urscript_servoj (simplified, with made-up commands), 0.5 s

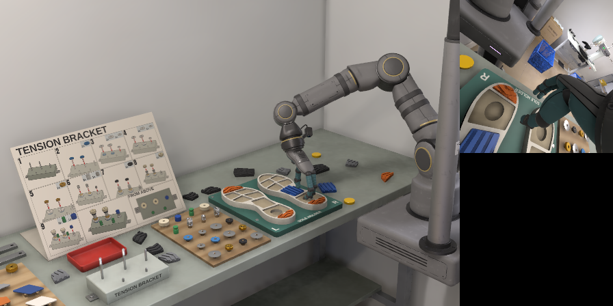R joints 15 41 66 100 -9 77 -114, 312 248 77, 10 -1 -99, -97 24 -10, 48, tips 12 9 104, 17 70 105, 4 70 105. Torso joints 511. Base. Camera -846 1410 844, 73 -57 -37, -63 -78 -4
servoj([0.2635, 0.7079, 1.1504, 1.7381, -0.1512, 1.3383, -1.9893])
rq_move(105)
set_thumb([0.012, 0.009, 0.104])
set_index([0.017, 0.070, 0.105])
set_middle([0.004, 0.070, 0.105])
set_torso([0.511])
set_base([0.000, 0.000, 0.0000])

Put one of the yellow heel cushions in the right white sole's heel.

servoj([0.8935, 0.5261, 1.2663, 2.0956, 0.0236, 1.2551, -2.1639])
rq_move(104)
set_base([0.000, 0.000, 0.0001])
